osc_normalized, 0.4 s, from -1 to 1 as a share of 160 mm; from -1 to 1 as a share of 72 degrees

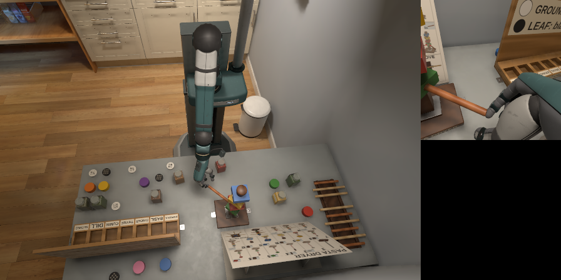R 544 -47 139, 19 42 -88, 67 -71 -20, 10, tips 15 29 124, 15 64 125, 6 44 74. Base. Camera 896 -115 1115, -50 9 -86, 12 99 3

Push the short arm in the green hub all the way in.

[-0.069, -0.082, 0.001, -0.015, -0.016, 0.000, 0.85, 0.000, 0.000, 0.000, 0.000, 0.000, 0.000, 0.000, 0.000, 0.000, 0.002, 0.000, 0.001]
